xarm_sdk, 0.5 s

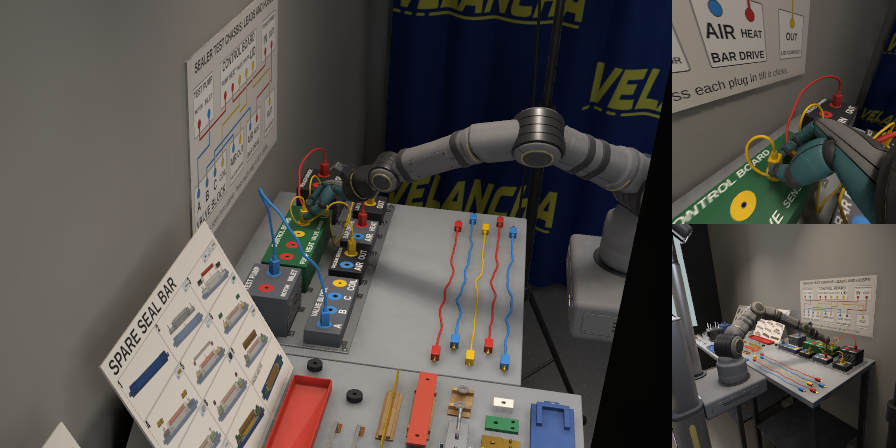R 711 -27 88, 64 28 -71, 36 -93 -4, 1, tips 13 30 104, 14 51 105, 5 37 53. Base. Camera 341 1757 969, 15 -88 -44, -98 -19 3
arm.set_servo_cartesian([711.1, -27.1, 87.6, -177.0, -44.4, 19.0])
arm.set_gripper_position(13)
arm.move_thumb(13.1, 30.3, 103.9)
arm.move_index(13.8, 50.8, 105.4)
arm.move_middle(5.3, 37.3, 53.1)
base.move(0.0, 0.0, 0.0)

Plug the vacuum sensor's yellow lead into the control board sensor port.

arm.set_servo_cartesian([708.5, -23.7, 77.8, -176.5, -43.8, 18.7])
arm.set_gripper_position(0)
arm.move_thumb(17.6, 62.6, 86.1)
arm.move_index(20.9, 16.7, 85.4)
arm.move_middle(5.3, 37.6, 52.8)
base.move(0.1, -0.1, 0.0)
